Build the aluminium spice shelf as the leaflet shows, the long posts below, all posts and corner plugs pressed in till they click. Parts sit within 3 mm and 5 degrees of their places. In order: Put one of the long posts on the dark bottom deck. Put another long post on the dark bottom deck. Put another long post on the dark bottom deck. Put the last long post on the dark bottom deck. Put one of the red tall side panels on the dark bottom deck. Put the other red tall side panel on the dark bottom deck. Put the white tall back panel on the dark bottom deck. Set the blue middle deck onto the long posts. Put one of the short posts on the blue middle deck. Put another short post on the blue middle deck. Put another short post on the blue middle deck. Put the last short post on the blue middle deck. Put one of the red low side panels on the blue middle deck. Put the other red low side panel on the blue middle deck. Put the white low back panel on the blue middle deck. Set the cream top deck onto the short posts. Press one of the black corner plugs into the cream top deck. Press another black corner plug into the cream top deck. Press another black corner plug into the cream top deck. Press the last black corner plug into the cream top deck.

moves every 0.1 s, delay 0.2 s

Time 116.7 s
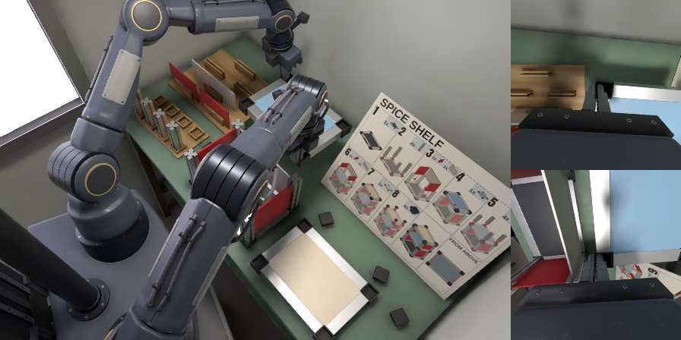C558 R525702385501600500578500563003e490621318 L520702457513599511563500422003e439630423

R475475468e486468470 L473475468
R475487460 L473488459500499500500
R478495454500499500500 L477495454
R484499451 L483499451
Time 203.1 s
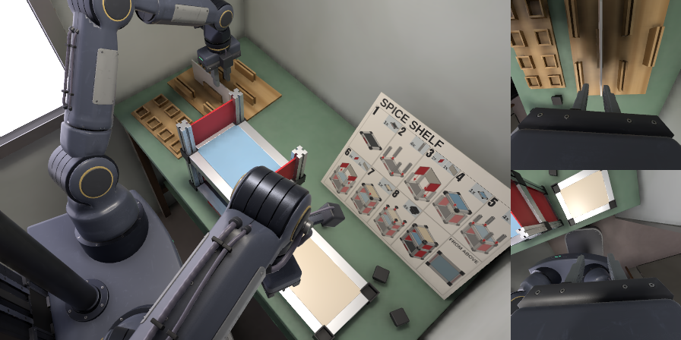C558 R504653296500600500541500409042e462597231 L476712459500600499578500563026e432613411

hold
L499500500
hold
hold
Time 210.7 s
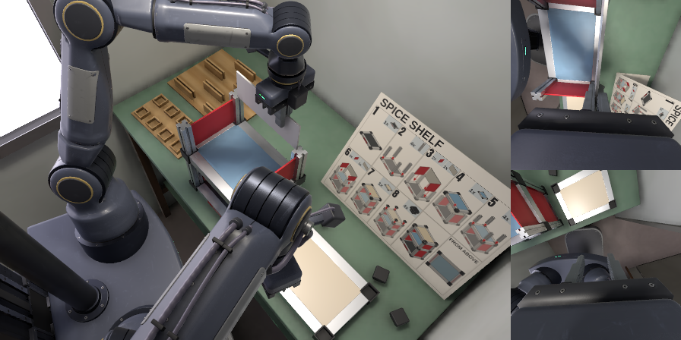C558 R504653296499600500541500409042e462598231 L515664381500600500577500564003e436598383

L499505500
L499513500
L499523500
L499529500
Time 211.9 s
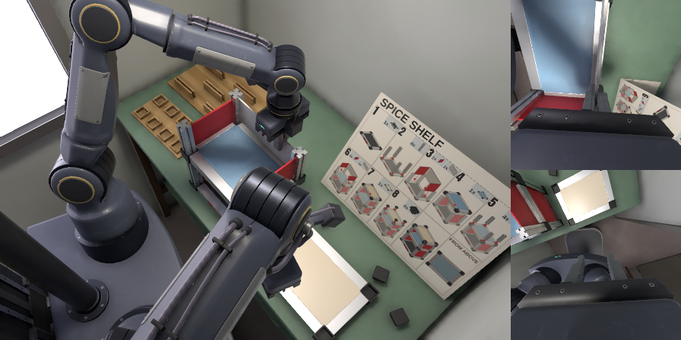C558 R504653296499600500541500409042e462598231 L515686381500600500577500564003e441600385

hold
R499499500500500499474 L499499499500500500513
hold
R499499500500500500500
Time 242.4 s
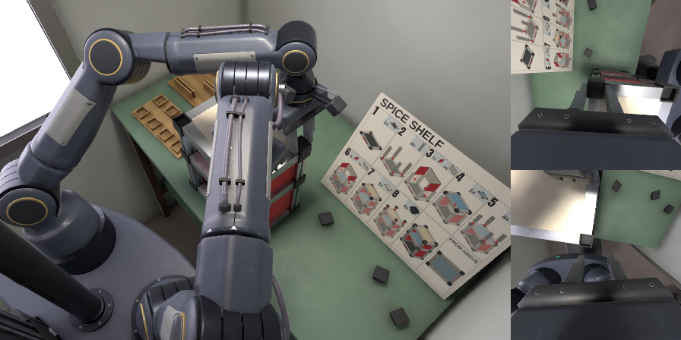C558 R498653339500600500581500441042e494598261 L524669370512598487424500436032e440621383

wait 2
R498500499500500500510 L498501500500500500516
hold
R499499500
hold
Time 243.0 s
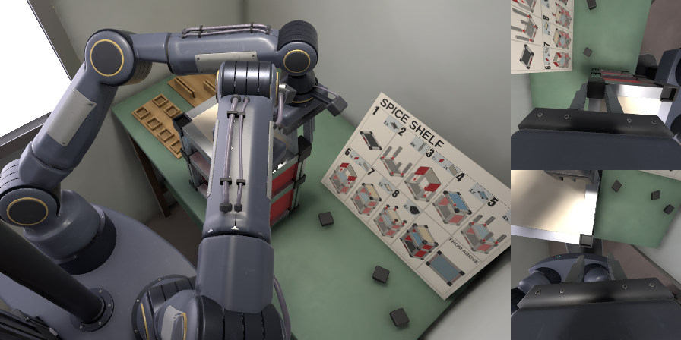C558 R498653339500600500581500441042e494598261 L524669370511598487424500436032e440621383

hold
hold
R500501500500499500500 L499496500
R503502502500498500500 L498489500
R509505504500495500500 L494483500501497500500
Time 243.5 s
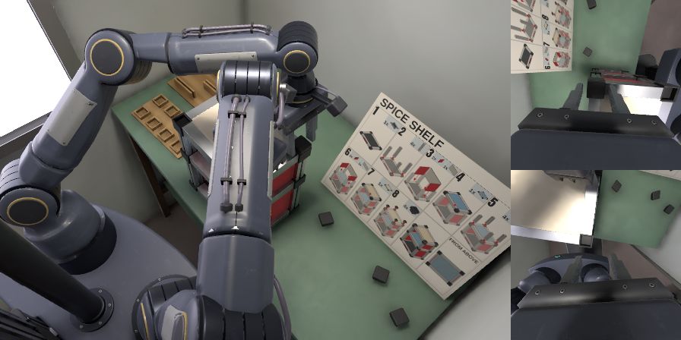C558 R498653339500600500581500442052e494598261 L524669370511598487424500436048e440621383

R515508507500492500500 L487479501501493500500
R520511509500489499500 L478482503501489501500
R524512511500487499500 L470488506501485501500
R527513512500486500500 L466494507501482501500
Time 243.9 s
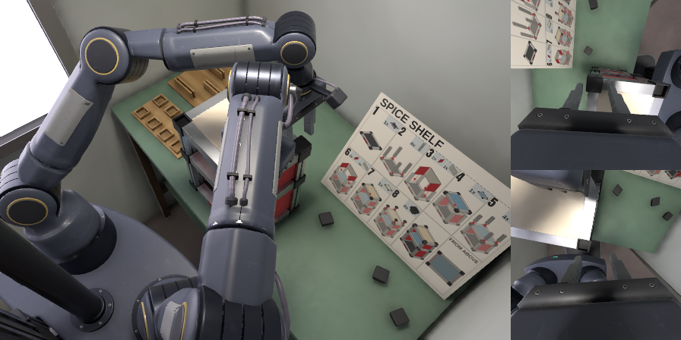C558 R503655341499600500586500449052e493596264 L521662370512599488428500430048e435616382

R528514512500486500500 L463496508501481501500
R528515512500486499500 L463496507501481502500
R527514512501486499500 L463496506500481502500e466485502
R527515512501486500500 L464496506500481502500e467487501
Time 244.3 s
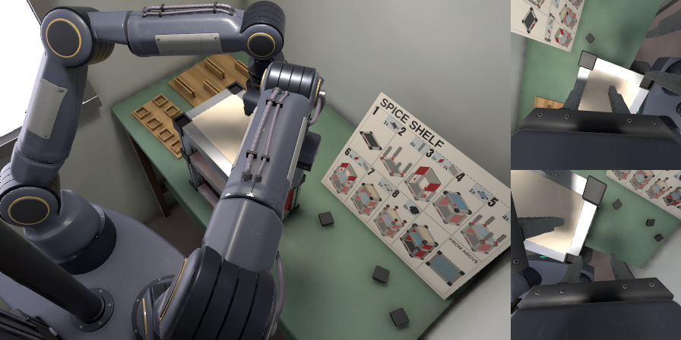C558 R515661346499600499595500467052e491594274 L507660374513599493448501414048e420607384

R527517512500486500500e497497530 L464496506501481502500
R526521511500486499500 L464496507501481502500
R524524510501487499500 L463496507500481502500
R523528509501488500500 L464496506500481502500
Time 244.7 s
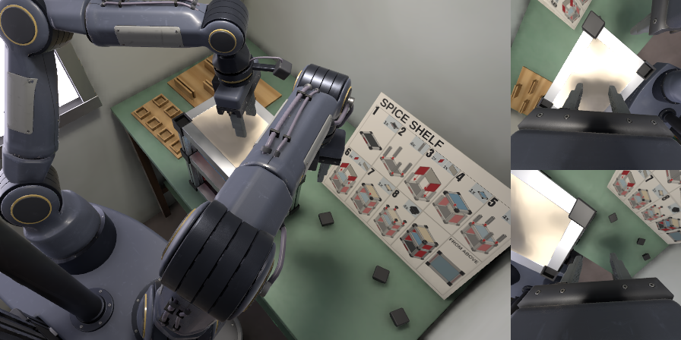C558 R527669351499600499599501488052e491593286 L492658376512599498475501403048e405601383

R523530510500489500500 L464496506500481502500
R520532509500490499500 L464496506500481502500
R516534507500491499500 L464496506499481502500
R512535505501493500500 L464496505499481503500
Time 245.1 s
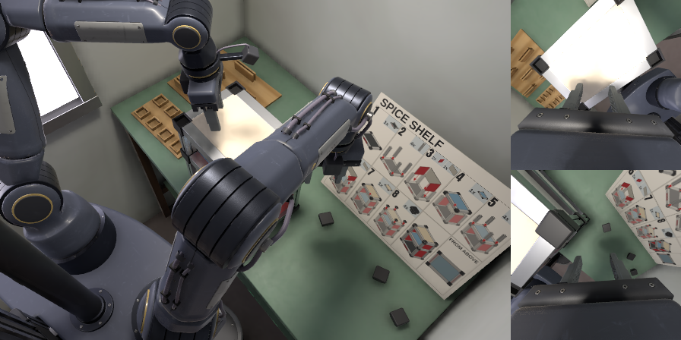C558 R538681355499600499600501505052e494595299 L477657380510600501503501400048e391597379

R509537504501495500500 L463496506500481503500
R507538502501497499500 L464496505500482502500
R506539501500497499500 L463496506499481502500
R505539502500497500500 L463496505499481502500
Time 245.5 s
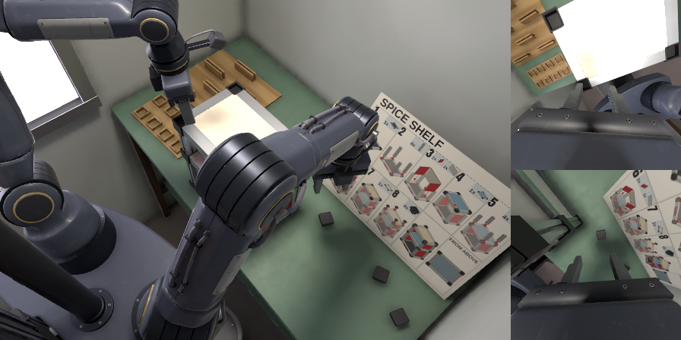C558 R543697358499600500599501515052e499599308 L462655383506600503530501405048e379595373

R505539502501497500500 L464497506499481502500
R505537501501497499500e511515522 L465497505499481502500
R504535501 L464496505499481502500
R503529502500498500500 L464496505499481501500
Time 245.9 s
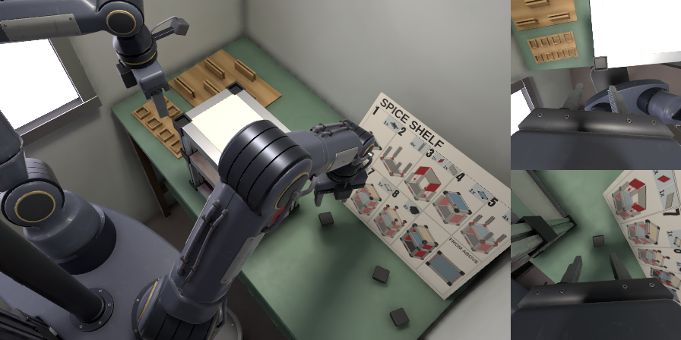C558 R546714359500600500598501519052e505605317 L447654385503600502556500417048e368595365

R503522501 L466496505499482501500
R502514500500499500500 L471497504499485502500
R501508500 L479498502499489501500
R500503500 L488499501499494501500
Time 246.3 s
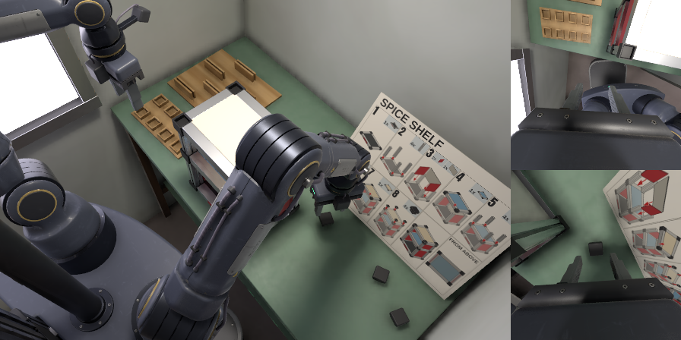C558 R547726359499600499598501521052e509610323 L433653388501600501576500435048e359595357

L495499500
hold
hold
hold
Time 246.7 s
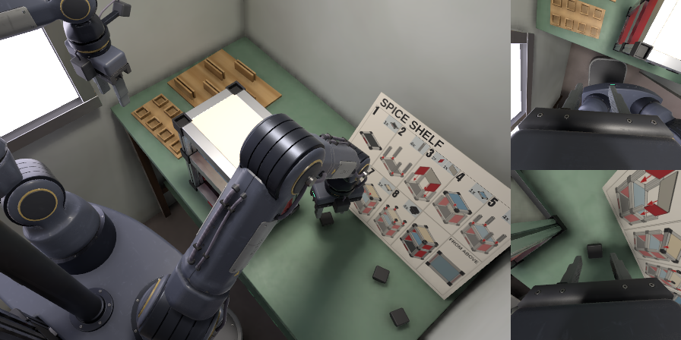C558 R547727359500600499598501522052e509611323 L428652389500600500581500441048e357596355

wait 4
L500500498
hold
hold
hold
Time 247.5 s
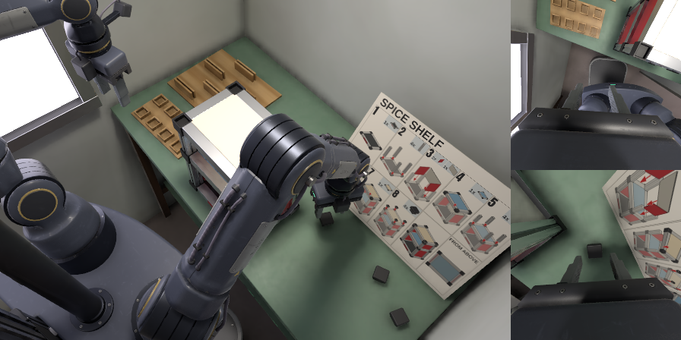C558 R547727359500600499598500522052e509611323 L429653388500600500581500441048e358596356

R499505500
R498511500
R498518500
R498521499
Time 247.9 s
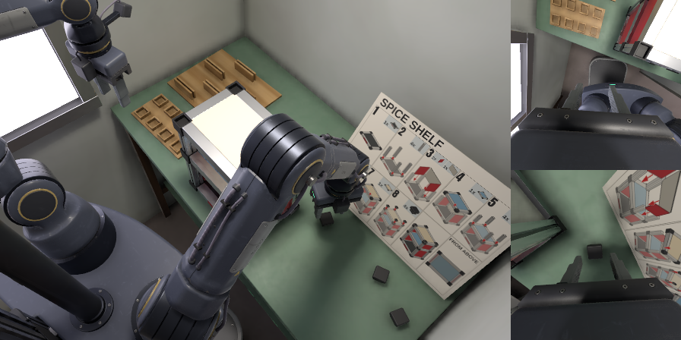C558 R547729360500600499598500522052e510612324 L429653388500600500581500441048e358596356

R498519499
R499513499
R500506500501500499500
R499501500
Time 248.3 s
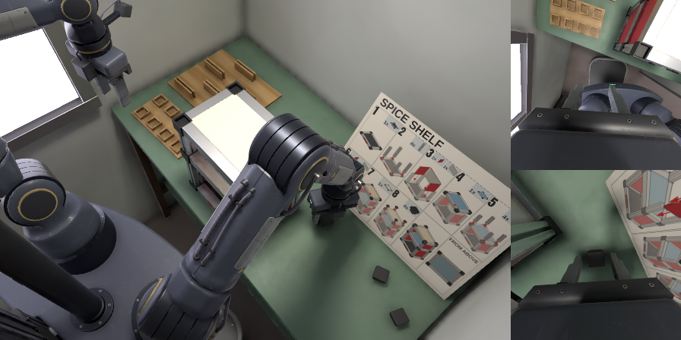C558 R547738360500600499598500522052e513616328 L429653388500600500581500441048e358596356

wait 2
R500499499500500500460
R500499499500500500460
R500499499500500500460
hold
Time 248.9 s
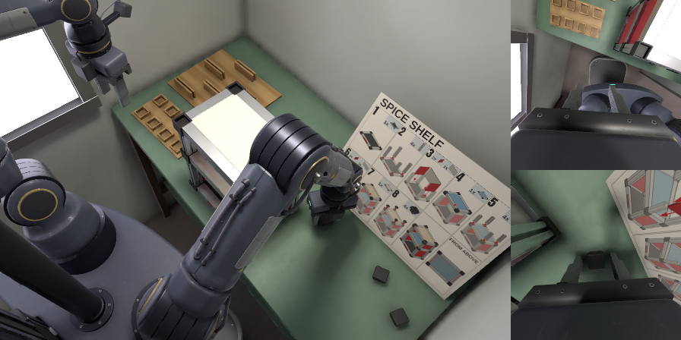C558 R547738360500600500598500522052e513616328 L429653388500600500581500441048e357596356

R499500499500500500460
R499500500500500500490
R499500500500500500490
R499499499500500500490
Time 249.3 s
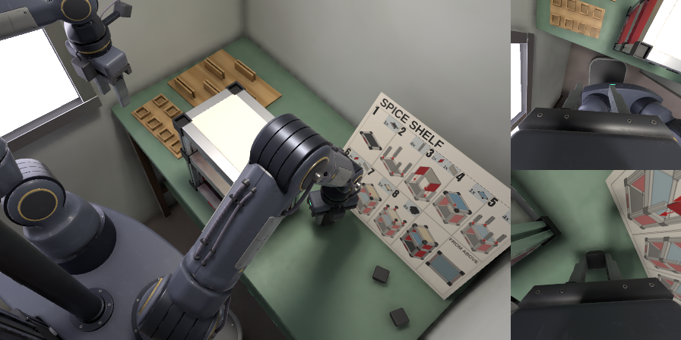C558 R547738360500600500598500522032e513616328 L429653388500600500581500441048e358596356

R500498499
R500492500
R501484501
R502469503
R503457505
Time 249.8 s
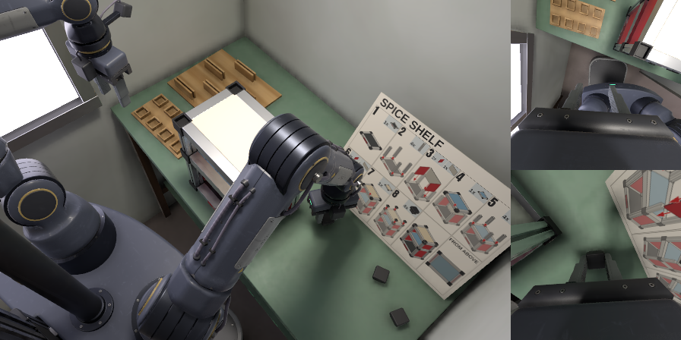C558 R547734360500600500598500522032e512614326 L429653388500600500581500441048e358596356

R504449507
R504447507500499500500
R504445508e486485484
R502447508e487488488
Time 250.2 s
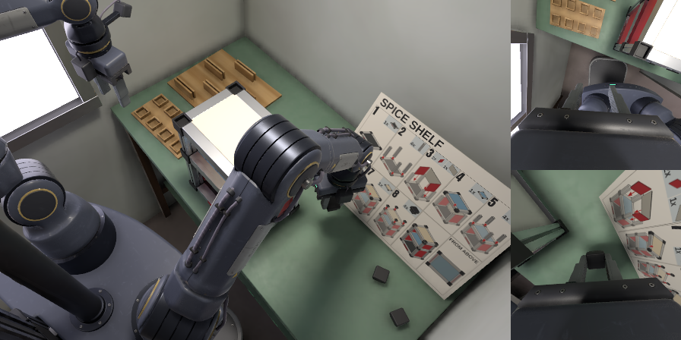C558 R549714363501600500597499522032e506606318 L429653388500600500581500441048e358596356

R502447511500499501500
R501452514500498501500
R499460525500497500500
R495467535500495500500
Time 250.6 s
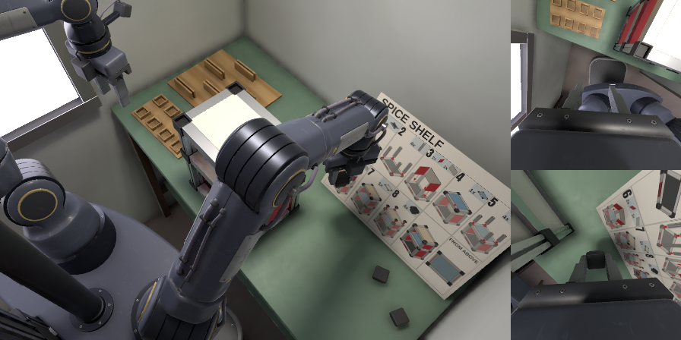C558 R550692368500600500597500524032e502602314 L429653388500600500581500441048e358596356

R487475542500493500500
R479479543500492500500
R471480539500491500500
R464479535500491500500 L499499499
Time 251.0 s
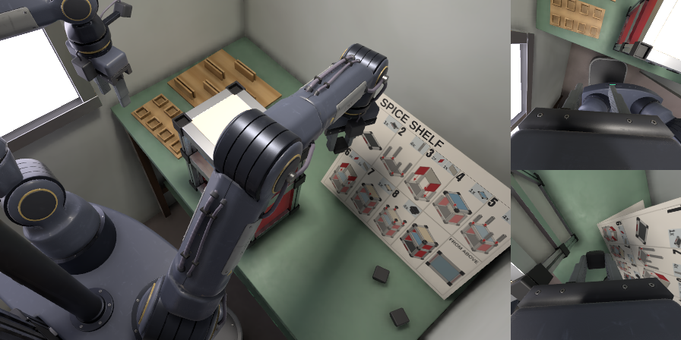C558 R545680384500600500594500533032e500605322 L429653388500600500581500441048e358596356

R460479530500491500500
R457480527500491500500
R456480524501491500500e480500511
R454479522501491500500
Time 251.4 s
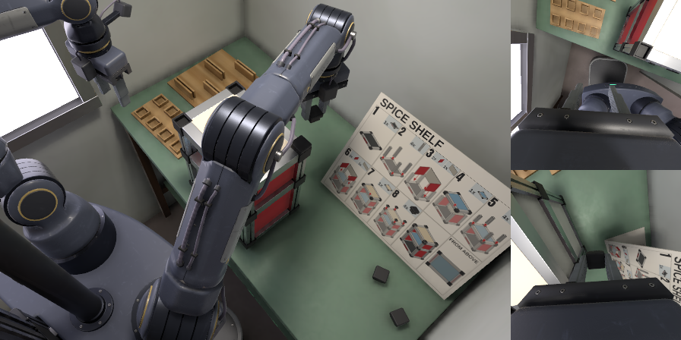C558 R529672398500600499589500545032e495606328 L429653389500600500581500441048e357596356

R452479520500491500500
R453481518500492500500
R452485518500492500500
R455489516500492500500
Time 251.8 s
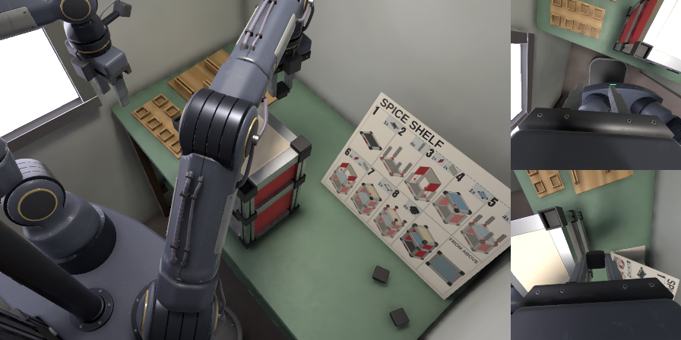C558 R509663408500600500583500556032e486606333 L428653389500600500581500441048e358596356

R462497513500493500500
R474503509500495501500
R487506505
R496505501
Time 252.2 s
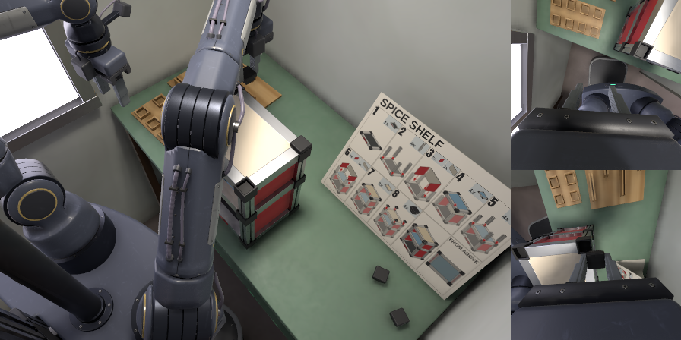C558 R493662414500600500577500564032e480608337 L428653389500600500581500441048e358596356

R499503498
R500500498
hold
hold
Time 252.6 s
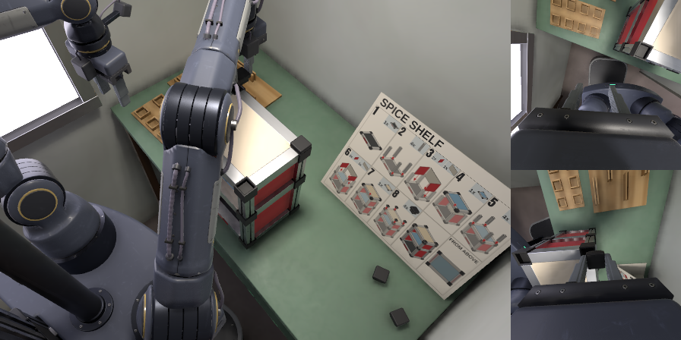C558 R492663415500600500576500565032e480608337 L428653389500600500581500441048e358596356

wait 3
R501499498
hold
hold
R500500498
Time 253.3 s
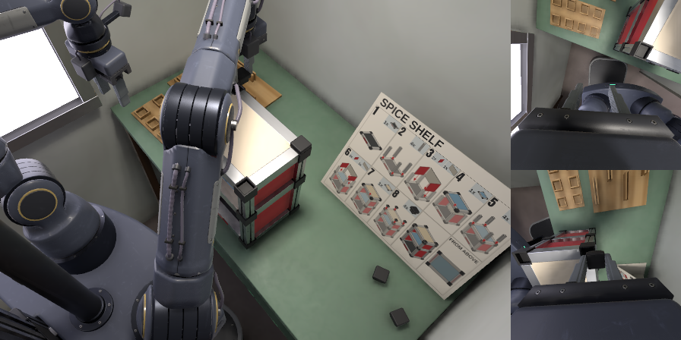C558 R492663415500600500576500565032e480608337 L428653389500600500581500441048e358596356

hold
R499500498
R494501494
R489503491
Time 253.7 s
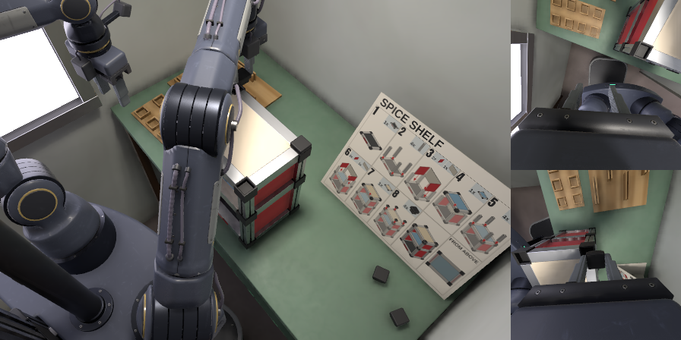C558 R492663414500600500576500565032e480608337 L428653389500600500581500441048e358596356

R490505492
R495507494
R498509497
R499509498
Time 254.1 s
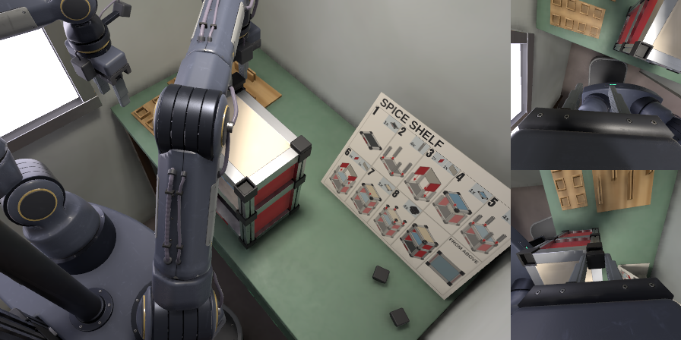C558 R489666412500600500576500565032e479606334 L428653389500600500581500441048e358596356

R500509499
R500509498
R500508498
hold
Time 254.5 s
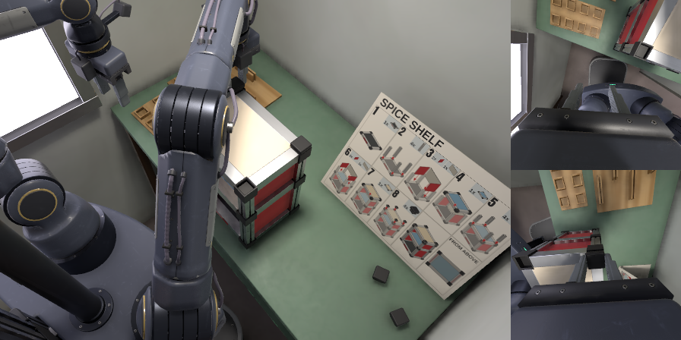C558 R489668412500600500576500565032e479606334 L428652388500600500581500441048e358596356

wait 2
R500508498
R500510498
R500510498
R500511498
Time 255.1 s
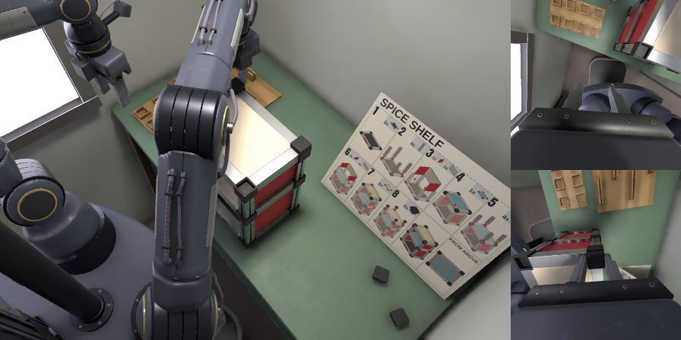C558 R489669412500600500576500565032e479606334 L428653389500600500581500441048e358596356

R500513498
R500514498
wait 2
R500508498
R500503498
R500502498
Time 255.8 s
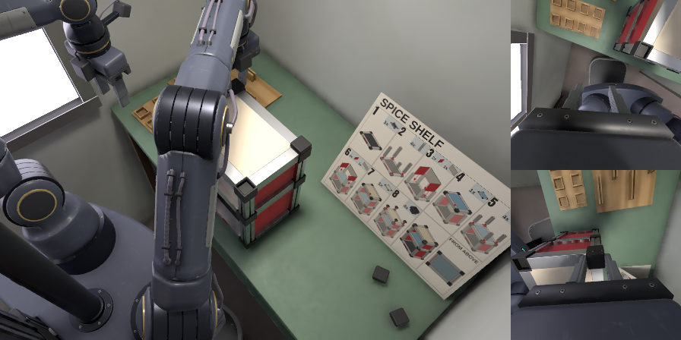C558 R489669412500600501576499565032e479606334 L428653388500600500581500441048e358596356

hold
hold
R500502498500500500520
hold
hold
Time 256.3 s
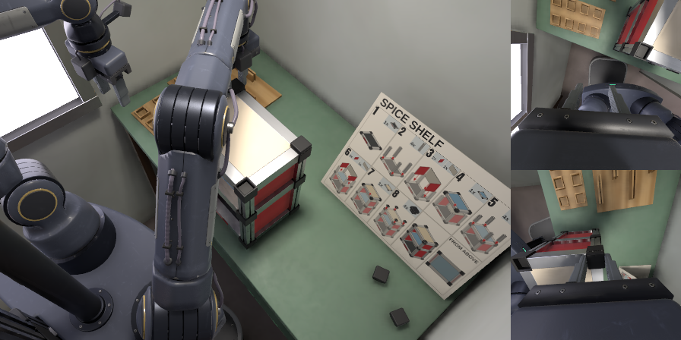C558 R489669412500600500576500565032e479606334 L428652389500600500581500441048e358596356

hold
hold
hold
R499500498
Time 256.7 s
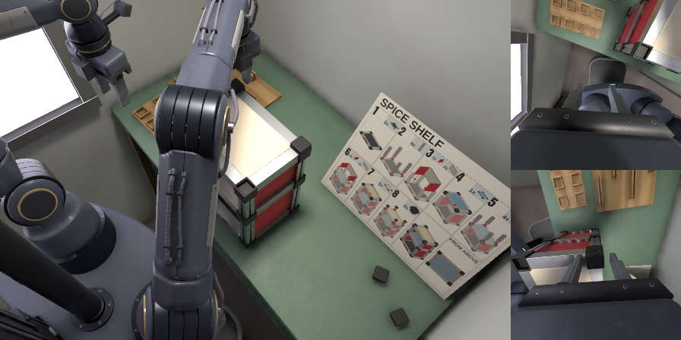C558 R489670412500600500576500564052e479606334 L428652389500600500581500441048e358596356

R499494498
R501487496
R509481490500503500500
R518479482500507500500
R529485472500511500500e507487477
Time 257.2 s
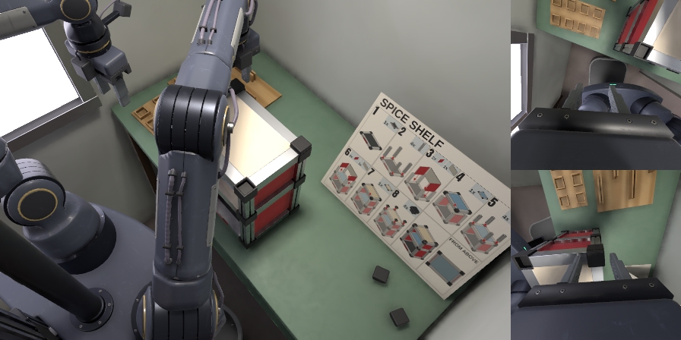C558 R489666411500600500577500564052e479605332 L428652389500600500581500441048e358596356

R535494464500513500500
R539498460500515500500
R539498461500515500500
R539498461500515500500
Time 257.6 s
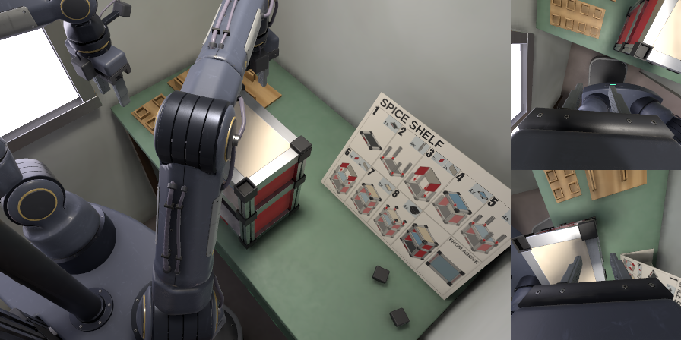C558 R504661396500600500588500548052e484599321 L428652389500600500581500441048e358596356

R538499461500515500500
R539499460500515500500
R539499460500515500500
R539500460500515500500
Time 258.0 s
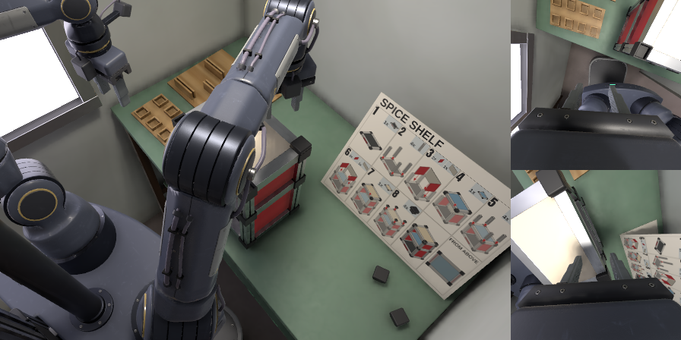C558 R518661382500600500595500530052e489595308 L429652389500600500581500441048e358596356

R537503462499514500500e505498483
R535512464499513499500
R531522468500512499500
R529532470500512500500
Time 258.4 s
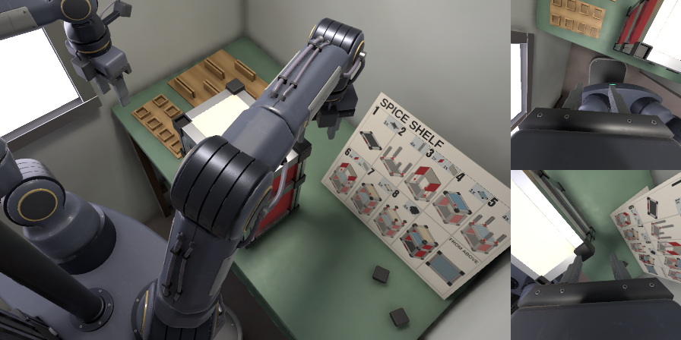C558 R534662366500600500600500509052e492594300 L429652388500600500581500441048e358596356

R527537473500510500500
R526541474500510500500
R524540475500509500500
R524540474500509499500
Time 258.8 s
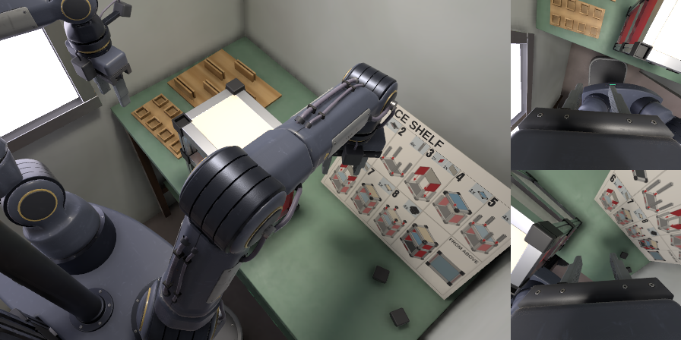C558 R547676354500600500600500493052e496596299 L429652389500600500581500441048e358596356

R524540474500510499500
R524540475500510500500
R525541475500510500500
R525542474500510499500
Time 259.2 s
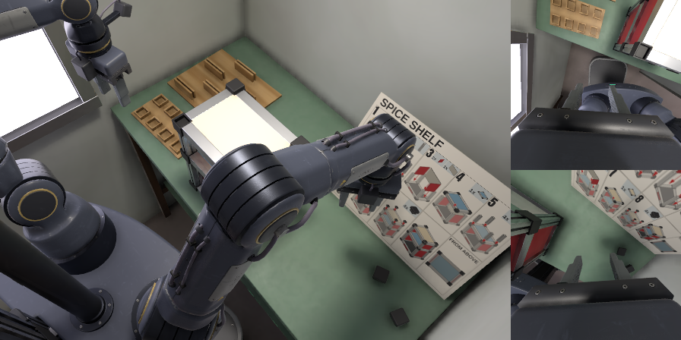C558 R557694343500600500598500478052e502599303 L429652388500600500581500441048e358596356

R524540475500509499500e522516515
R525541474500509499500e525520515
R524538476500509500500e526521511
R521534478501509500500
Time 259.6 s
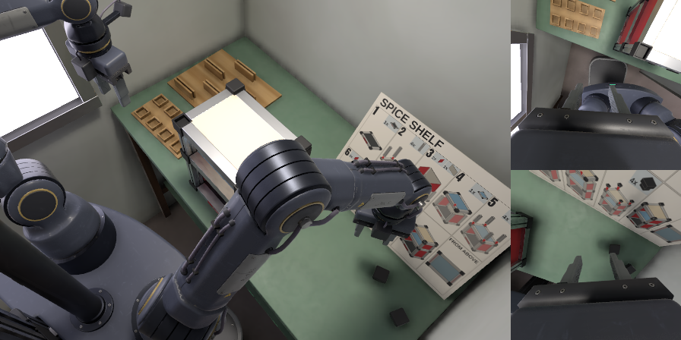C558 R569714331500600500593500463052e512606309 L429652388500600500581500441048e358596356

R517527483501507499500
R510517489500504499500
R505509494
R501502498
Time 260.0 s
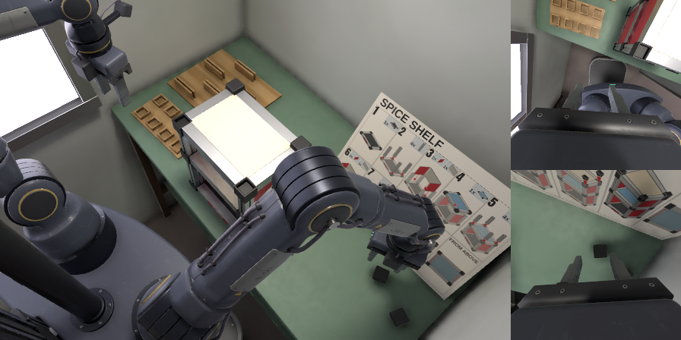C558 R577727323500600500589500454052e521614311 L429652388500600500581500441048e358596356

hold
hold
hold
R499499499500501500500
hold
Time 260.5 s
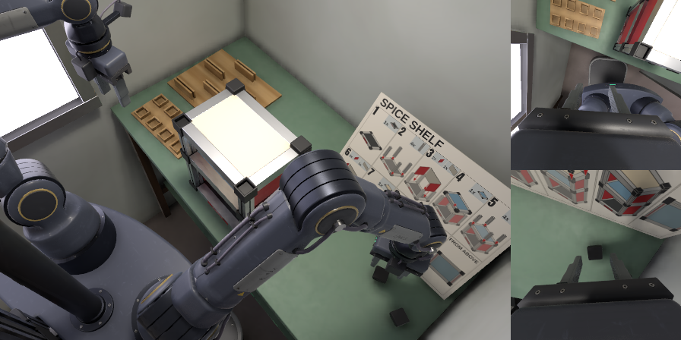C558 R577727323500600500589500454052e522614311 L429652388500600500581500441048e358596356

hold
hold
hold
R499499501
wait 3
